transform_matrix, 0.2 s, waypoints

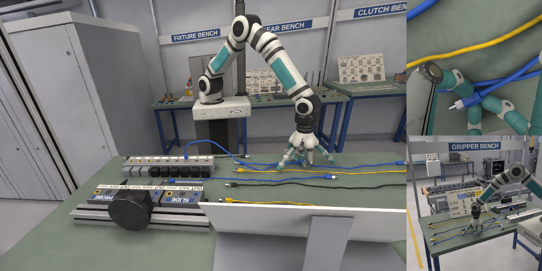R 451 384 3, 0 0 -100, -98 -17 0, 17, tips 0 -15 131, 113 -37 129, 10 14 133, -9 14 133, -112 -37 129. Base. Camera 1152 87 473, -90 -14 -41, -10 99 -11
matrix: 0.175 -0.985 0.000 0.451 -0.985 -0.175 0.002 0.384 -0.002 0.000 -1.000 0.003; gripper: 0.017; thumb: 0.000 -0.015 0.131; index: 0.113 -0.037 0.129; middle: 0.010 0.014 0.133; ring: -0.009 0.014 0.133; little: -0.112 -0.037 0.129
base: 0.000 0.000 0.000

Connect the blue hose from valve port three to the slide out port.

matrix: 0.175 -0.985 -0.005 0.449 -0.985 -0.175 0.001 0.384 -0.002 0.004 -1.000 0.001; gripper: 0.012; thumb: 0.000 -0.016 0.132; middle: 0.007 0.010 0.133; ring: -0.009 0.013 0.132
